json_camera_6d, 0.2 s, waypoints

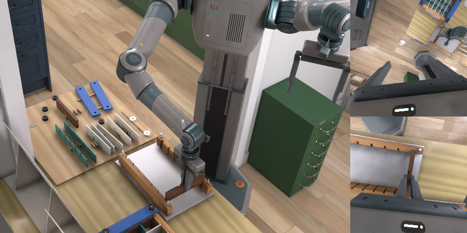R 40 264 1812, -7 76 65, 60 55 -58, 11. L 426 -74 1474, -7 76 65, -96 -24 17, 128. Base. Camera 2320, 7 -76 -65
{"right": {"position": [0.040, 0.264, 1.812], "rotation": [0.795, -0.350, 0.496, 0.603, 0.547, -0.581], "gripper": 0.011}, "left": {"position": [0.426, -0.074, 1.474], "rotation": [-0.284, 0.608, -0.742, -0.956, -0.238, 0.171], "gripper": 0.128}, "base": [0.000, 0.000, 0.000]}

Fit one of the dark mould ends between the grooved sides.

{"right": {"position": [0.040, 0.273, 1.820], "rotation": [0.795, -0.350, 0.496, 0.603, 0.547, -0.581], "gripper": 0.000}, "left": {"position": [0.426, -0.074, 1.474], "rotation": [-0.284, 0.609, -0.741, -0.956, -0.237, 0.171], "gripper": 0.128}, "base": [0.000, 0.000, 0.000]}
